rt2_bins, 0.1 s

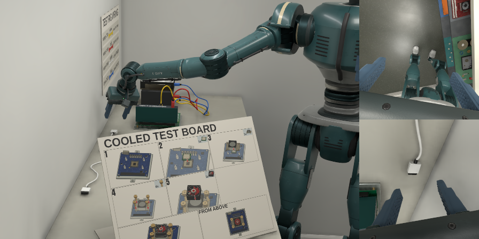R 336 -747 75, -15 -44 -88, 80 -58 16, 60. L 350 155 353, 0 0 -100, 0 -100 0, 110. Base. Camera 1779 314 678, -83 -45 -33, -49 87 3

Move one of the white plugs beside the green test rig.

0 128 127 123 128 128 129 116 128 128 128 128 128 128 0 128 128 128
